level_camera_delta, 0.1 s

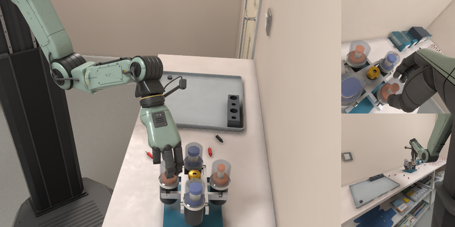R -3 699 739, 3 100 -1, 28 -2 -96, 42, tips 20 24 149, 31 86 150, 7 86 149, -13 52 67. Base. Camera 883, 0 58 81, 100 0 0

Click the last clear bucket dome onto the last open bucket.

R499524500501500501485t506551479i497474492m500476491r500500500 B500500500
